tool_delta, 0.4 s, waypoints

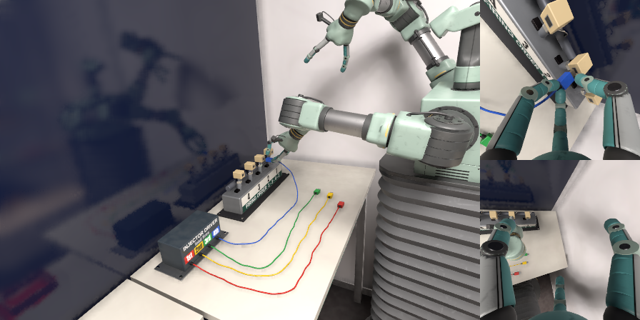R 315 66 1157, -27 68 68, 92 -3 40, 142, tips 0 -82 147, 71 41 147, -71 41 147. L 98 467 1190, -57 74 35, -63 -67 40, 21, tips 0 35 147, 9 -4 148, -9 -4 148. Base. Camera 630, -4 36 93, 99 11 0

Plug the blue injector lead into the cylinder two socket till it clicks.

R500500500 L500506505498500500485t500501500i491501496m509501496 B500500500
